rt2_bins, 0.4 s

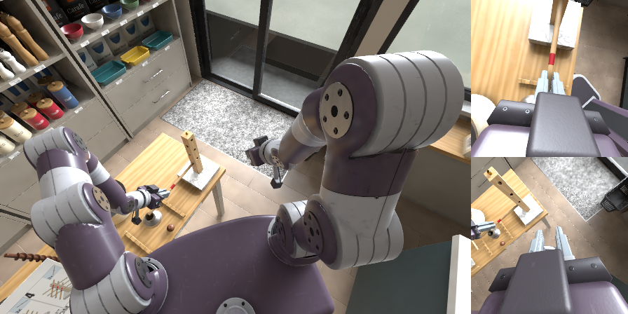R 347 -187 402, 59 11 -80, 18 -98 0, 26. L 413 171 144, 37 -44 -82, -76 -64 0, 11. Base. Camera 8 -20 973, 50 -16 -85, -29 -96 0

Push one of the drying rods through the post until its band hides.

0 128 128 128 128 128 128 184 130 124 128 128 128 128 255 128 128 128
